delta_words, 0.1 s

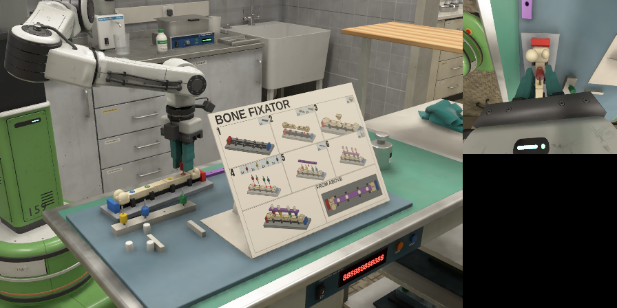R -123 516 1193, 0 100 -1, 80 -1 -60, 25. Base. Camera 599, 0 38 93, 100 0 0

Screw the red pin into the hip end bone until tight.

R left 1 ccw 28 tipleft 1 B500500500
